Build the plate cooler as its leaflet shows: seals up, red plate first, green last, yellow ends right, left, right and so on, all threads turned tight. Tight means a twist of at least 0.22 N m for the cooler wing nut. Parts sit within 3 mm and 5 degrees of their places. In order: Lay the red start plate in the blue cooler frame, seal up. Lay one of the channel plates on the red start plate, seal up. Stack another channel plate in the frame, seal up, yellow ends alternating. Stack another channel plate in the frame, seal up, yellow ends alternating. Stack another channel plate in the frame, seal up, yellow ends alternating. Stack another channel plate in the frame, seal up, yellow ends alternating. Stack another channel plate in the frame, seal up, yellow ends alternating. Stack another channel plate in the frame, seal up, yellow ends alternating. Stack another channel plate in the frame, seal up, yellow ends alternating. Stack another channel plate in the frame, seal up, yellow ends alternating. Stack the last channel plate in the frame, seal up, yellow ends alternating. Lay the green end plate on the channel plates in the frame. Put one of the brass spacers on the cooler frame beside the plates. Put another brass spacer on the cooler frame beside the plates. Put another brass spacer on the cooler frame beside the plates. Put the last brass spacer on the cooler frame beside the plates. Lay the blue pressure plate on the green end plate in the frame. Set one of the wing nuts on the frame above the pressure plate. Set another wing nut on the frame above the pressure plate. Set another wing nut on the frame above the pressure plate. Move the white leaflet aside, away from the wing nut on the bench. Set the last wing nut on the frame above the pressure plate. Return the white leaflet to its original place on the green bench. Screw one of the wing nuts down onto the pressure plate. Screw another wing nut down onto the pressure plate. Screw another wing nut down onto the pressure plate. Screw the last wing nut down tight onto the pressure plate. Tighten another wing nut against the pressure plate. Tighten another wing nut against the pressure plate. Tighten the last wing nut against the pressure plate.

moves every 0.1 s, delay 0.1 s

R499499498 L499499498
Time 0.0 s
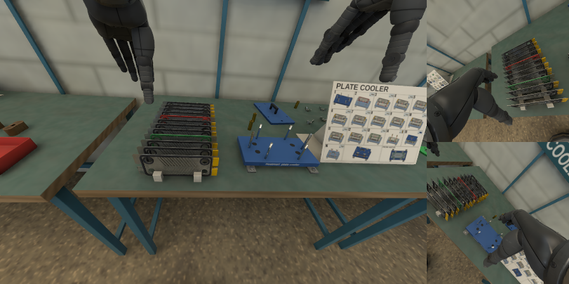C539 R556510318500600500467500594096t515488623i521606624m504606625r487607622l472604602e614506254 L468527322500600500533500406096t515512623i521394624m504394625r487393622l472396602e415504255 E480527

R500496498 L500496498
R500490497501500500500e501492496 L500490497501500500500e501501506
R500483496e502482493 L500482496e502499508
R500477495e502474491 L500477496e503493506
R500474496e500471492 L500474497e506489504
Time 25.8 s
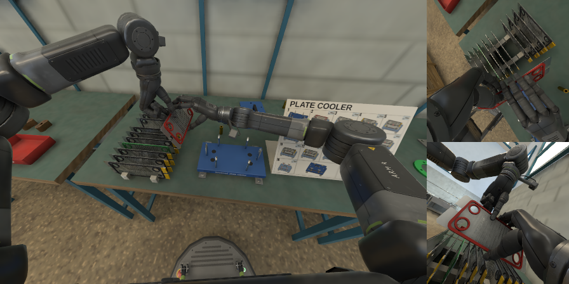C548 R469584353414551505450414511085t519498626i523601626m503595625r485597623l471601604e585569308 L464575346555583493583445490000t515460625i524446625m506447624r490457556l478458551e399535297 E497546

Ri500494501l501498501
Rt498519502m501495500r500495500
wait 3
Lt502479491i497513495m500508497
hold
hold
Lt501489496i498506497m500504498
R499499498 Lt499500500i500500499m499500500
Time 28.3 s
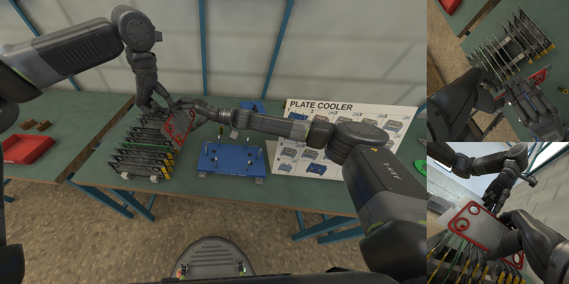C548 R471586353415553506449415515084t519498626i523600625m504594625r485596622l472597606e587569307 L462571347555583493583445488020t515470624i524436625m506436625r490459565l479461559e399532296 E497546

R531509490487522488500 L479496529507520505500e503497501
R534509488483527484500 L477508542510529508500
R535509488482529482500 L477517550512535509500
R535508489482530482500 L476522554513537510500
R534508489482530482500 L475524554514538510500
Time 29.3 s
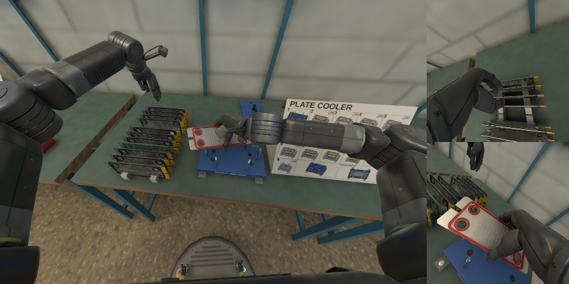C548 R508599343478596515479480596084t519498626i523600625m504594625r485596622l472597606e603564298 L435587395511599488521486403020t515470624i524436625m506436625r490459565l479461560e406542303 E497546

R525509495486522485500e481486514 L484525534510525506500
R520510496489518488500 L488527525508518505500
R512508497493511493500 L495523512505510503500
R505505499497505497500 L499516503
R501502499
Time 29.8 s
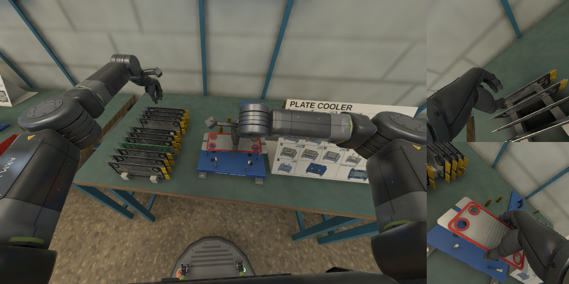C548 R519605340500600499509501600084t519498626i523600625m504594625r485596622l472597606e596560303 L429601409500600499487499401020t515470624i524436625m506436625r490459565l479461560e418554308 E497546

L501501498
hold
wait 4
L501498498
hold
hold
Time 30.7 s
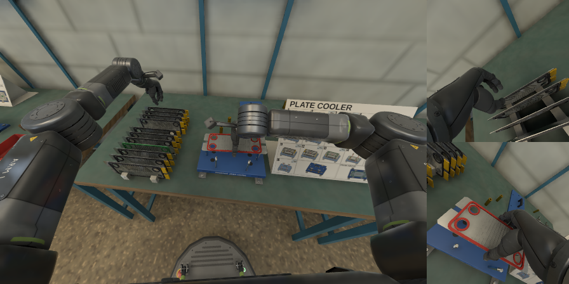C548 R519605340500600499509501600084t519498626i523600625m504594625r485596622l472597606e596560304 L429601410500600500488499401020t515470624i524436625m506436625r490459565l479461560e418554308 E497546

R500502499500500502500 L501505498i500501500
R501507498500500504500 L501513498
R501512498499500504500 L500520498t501494499i500504499m500503499l500499499
R501514499500500503500 L500521499501500500500t500499500i500502500m500502500l500499500
R500517499 L500519499t500498500i500502500m500501500
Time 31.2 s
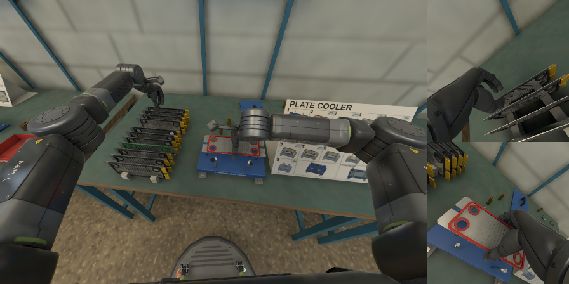C548 R519609340495600498509503600084t519498626i523600625m504594625r485596622l472597606e598562302 L429608410500600500488500401015t515468624i524438625m506438625r490459565l479461559e418557308 E497546

R500519498 L500515498t501491498i499505499m500504499r500500498l500500499
R500522498 L500510498t500501500i500501500m500500501r500500501l500501500
R500524499e499510499 L500507498t501494498i499504499m500504499r500500499l500500499
R500521499 L500504498t499504502i501498501m500499501r500500501l500500501
R500515499
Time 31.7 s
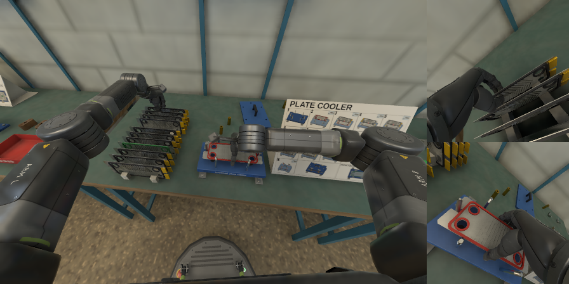C548 R519622339495600498509502600084t519498626i523600625m504594625r485596622l472597606e598569301 L429615409500600500488500401008t516464623i523442625m506441624r490459565l479461559e418561308 E497546

R500507499
Lt500501500
hold
hold
hold
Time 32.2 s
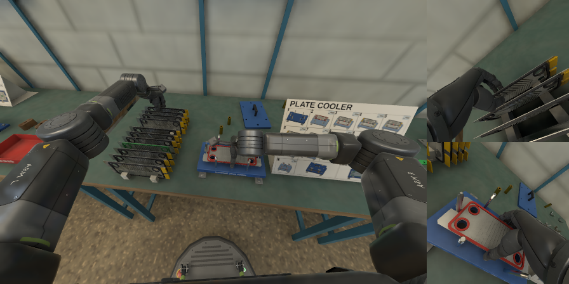C548 R519624340495600499509502600084t519498626i523600625m504594625r485596622l472597606e598570300 L429615410500600500488500401012t515467624i524440626m506439625r490459566l479461559e418561308 E497546

hold
Rt499514502i500496501m500496500r500496500 Lt500498500i500504500m500503500
Rt500505501i500499500m500499500r500499500 Lt500496500i500506500m500505500
Rt500499500i500501500m500501500r500501500 Lt500496500i500506500m500505500
Rt500499500i500501500r500501500l500501499 Lt500496500i499506500m500505500
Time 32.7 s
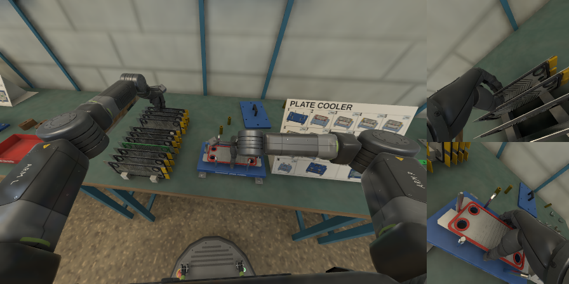C548 R519624340495600499509502600085t519497626i523601625m503594625r485596622l472597606e598570300 L429615410500600500488500401006t515464624i524444626m506443625r490459566l479461560e418561308 E497546

Rt500499500m500502500r500502500l500502499 Lt500496500i499505500m500505500
Rt500498500i500502500m500502500r500503500l500503498 Lt500500499i499502499m500501500
Rt499494498i500505499m500508500r500506500l500507497 Lt501492497i499505497m500503498r500500499l500500499
Rt498488495i499509496m500517497r501513497l500510494 Lt502484494i498508496m499506496r500500497l500500497
Rt497490496i498506497m501519496r502511497 Lt502478491i498509495m499508495l501500497
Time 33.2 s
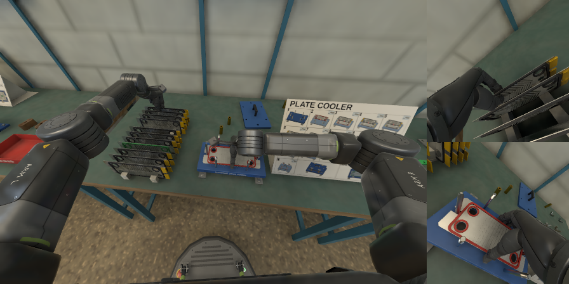C548 R519624340495600498509502600096t518490624i523606624m503603625r485604622l473600604e598570300 L429615409500600500488500401000t515462624i524448626m506447625r490459565l478461558e418561308 E497546

R500498499i499506497m501512497 L500497498t502480492r500500497
R500496499t498497499i499506497m501502499 L500495498i497511496m500508496r500500497l501499498
R500488499i500506497m500497500 L500490498l501500498
R500478499 L501484498r500500497l500500498
R501465499500500500500m500498501 L501475498i498511495r500500497l500500498
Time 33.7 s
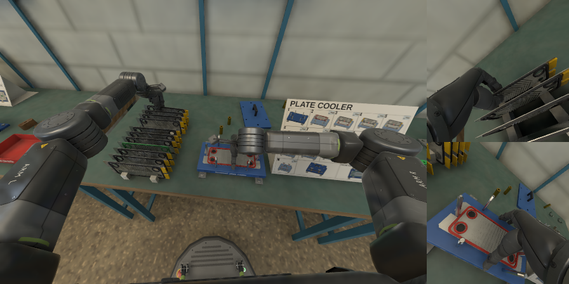C548 R519621339495600498509502600096t515483621i521609623m504613622r487611619l473604602e598569300 L429612409500600500488500401000t515461623i523447626m507447624r491459561l479460555e418561307 E497546

R500456499e501477503 L500467498e501481502
R498452500502497501500t500499499e502475502 L500457498r499499497l500499498
R494454500504492503500e505479499 L501451497500500499500
R489464501508486506500e511489494 L504453492498496498500
R485471504512480509500 L508458486496491497500r500499499l500499499
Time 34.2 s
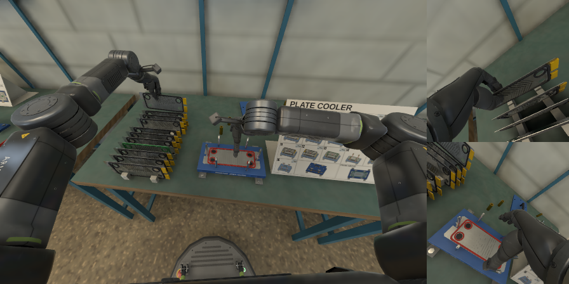C548 R518599340491600502501498600096t515483620i521609623m504612623r487611619l473604602e599559301 L429593409501600500488500401000t515461623i524448625m507447624r490459557l479459552e417551308 E497546

R482474505515475511500 L514469475493484495500
R481477505516474512500 L519482464490476492500
R480478505516473512500 L522489457488471491500
R480478505516473512500 L523492455487469490500e484487490
R480478506516473513500 L524494454487469490500e489489493
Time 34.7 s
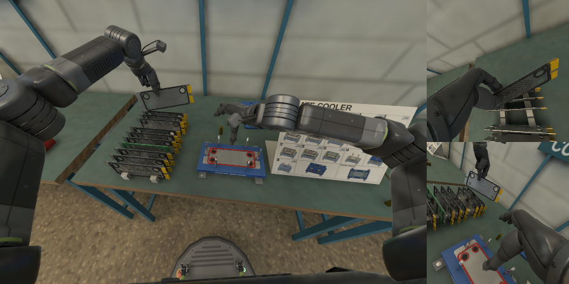C548 R506586344467593519460468586096t515483620i521609623m504611623r487611619l473604602e608560295 L439581392515598487526484405000t515461623i524448625m507447624r490458556l478458551e407542303 E497546

R481480507515474512500 L524495455487470490500e491492493
R485483506513478510500 L520495462488474491500e495495496
R487485505510482509500e500488501 L516495470490480493500e497495497
R488487503509484508500e498478503 L514496473492482494500
R490489503508487507500e497480504 L512497475493484494500
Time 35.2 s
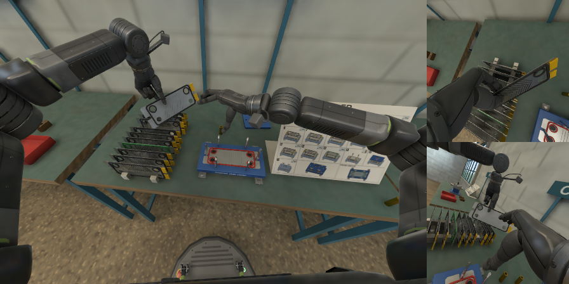C548 R497576347443580521438442553096t515483620i521609623m504611623r487611619l473604602e610559292 L450579372538591482562461432000t515461623i524448625m507447624r490458556l478458551e402537300 E497546

R492490504507490506500e495495505 L510497479494487495500
R493492504506491504500 L509497482495489496500
R493493502505491504500 L509496484495490496500
R493492501505491504500 L508497484495490496500
R493492501506491504500 L508497483495490496500
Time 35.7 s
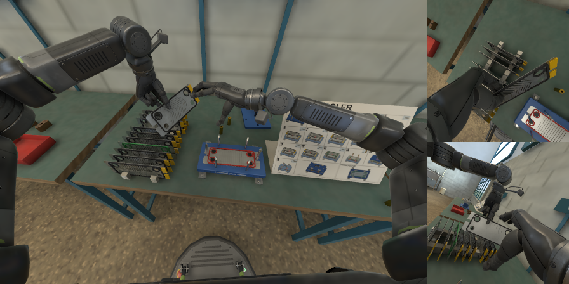C548 R492571350432572518436431534096t515483620i521609623m504611623r487611619l473604602e608561295 L455578362549586483572450452000t515461623i524447626m507447624r490458556l478458551e400536298 E497546

R490492502507489505500 L511496477494486495500
R486492504509485506500 L517495466491479493500
R486497504509486506500 L518496465491477493500
R488506503506491505500 L513497472493482494500
R491512501503496502500 L508497483495490496500e496499497
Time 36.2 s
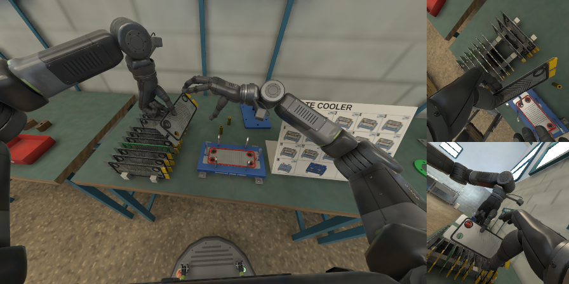C548 R485569352422562510438422509096t515483620i521609623m504611623r487611619l473605602e594582299 L464576347562578492577437487000t515461623i524447626m507447624r490458556l478458551e396537296 E497546

R494510499 Le500496499
R497506499500500500500
hold
L500498499
hold
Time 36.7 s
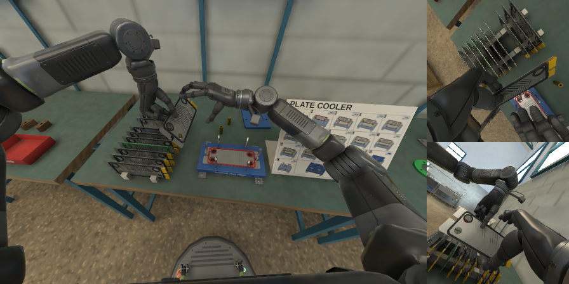C548 R484573352422562510439421508096t515483620i521609623m504611623r487611619l473605602e592584299 L465576346564577492576436491000t515461623i524447626m507447624r490458556l478458551e396536295 E497546

hold
hold
hold
hold
hold
R495503499
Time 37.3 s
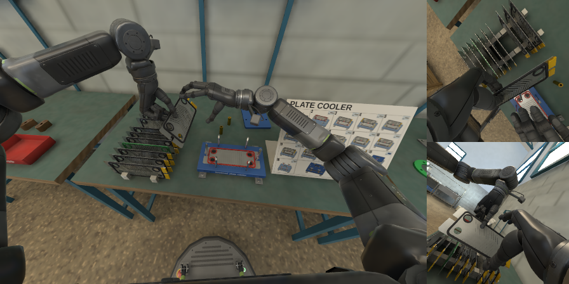C548 R484573352422562510439422508096t515483620i521609623m504611623r487611619l473605602e592584299 L465576346564577491576436491000t515461623i524447626m507447624r490458556l478458551e396536295 E497546

R489508499499500501500
R482513500498501501500
R478516500497501501500l499503498
R478516500
R481514501
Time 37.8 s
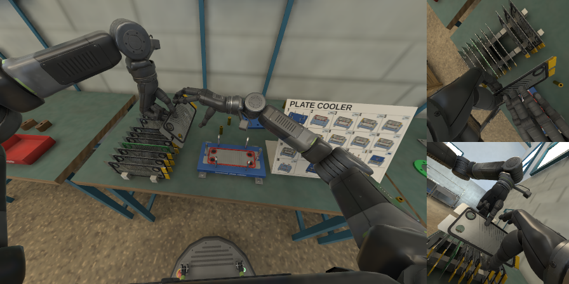C548 R476579352421561508440421511096t515483620i521609623m504611623r487611619l473606601e587587301 L465576346564577491576436491000t515461623i524447626m507447624r490458556l478458551e396536295 E497546

R486510500
R491507499
R496502499l500503498
hold
Rl499503498
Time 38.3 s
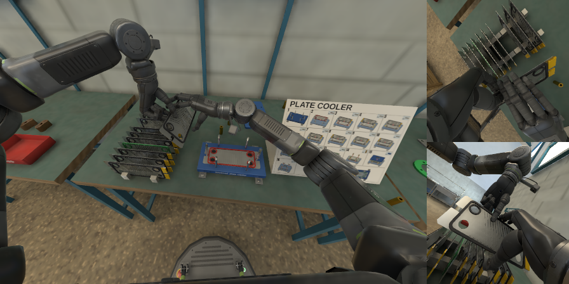C548 R470584353421561508440421511096t515483620i521610623m504611623r487611619l472608600e581591302 L465576346564577491576436491000t515461623i524447626m507447624r490458556l478458551e396536295 E497546

hold
Rt500506503i500495502m500493502r500493502l500496503
R500499499t501508503i501499500m499492501r500492502l499496503
Rt501510503i501492503m499492501r498492502l499496503
Rt502517504i500503499m499492501r498492502l499496503
Rt502515504i500503499m500492501r498492501l500496502
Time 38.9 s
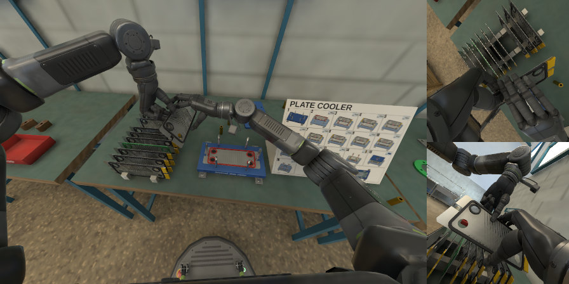C548 R470583353421561509440421511096t516490623i521605624m504604624r487604621l471606602e581591302 L465576346564577491576436491000t515461623i524447626m507447624r490458556l478458551e396536295 E497546

Rt502515503i500495502m500492501r500492501l501496502
Rt500498499i502492503m500492500r500492501 L500498499501500500500
Rt500499499i503492503m500492500l501498501 L501499499
Ri503492502m500492500r501492501l501498501
Rt499502500i503492502m500493500r501492501l501498501
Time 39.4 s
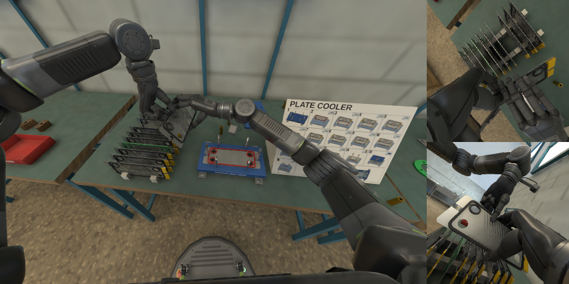C548 R470583353421561508440421511088t518495625i523603625m503593625r485595623l471600604e581591302 L465576346564577492576436490000t515461624i524447626m507447624r490458556l478458551e396536295 E497546

R501500499500500500500t499502500i502492502m500493500r501492500l501498501
Rt499502500i500492502m500493500r501492500l501498501
Rt499504500i498492502r501492500l501498501
hold
hold
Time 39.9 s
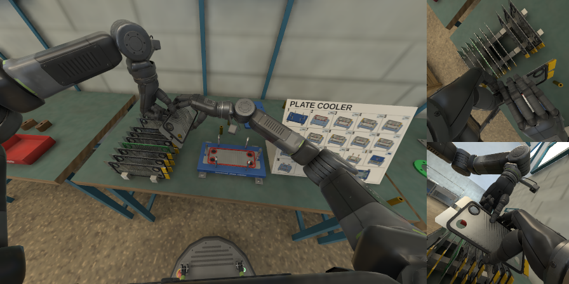C548 R470583353421561508440421512085t520492623i524598627m503587626r486588623l472597606e581591302 L465577346564577492576436490000t515461624i524447626m507447624r490458556l478458551e396537296 E497546

Rr501492500
Ri500495501
hold
Rt497505501r500494500 L500498499
Rt496505501i500494502
